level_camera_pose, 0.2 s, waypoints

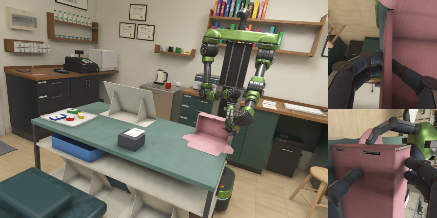R 499 446 1322, -27 53 -80, -17 -84 -51, 69, tips 0 -44 146, 12 42 147, -12 42 147. L 517 495 1270, 32 72 61, -89 0 46, 4, tips 0 16 142, 12 -5 144, -12 -5 144. Base. Camera 1439, 4 29 96, 99 -12 0
R625611580473553420483416449069t500500500i500500500m500500500 L629624567532572561411500546004t500500500i500500500m500500500 B500500500

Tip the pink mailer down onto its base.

R625612580473555421483416448069t500502500 L629624567532573561412500547000t500482492i500514494m500514494
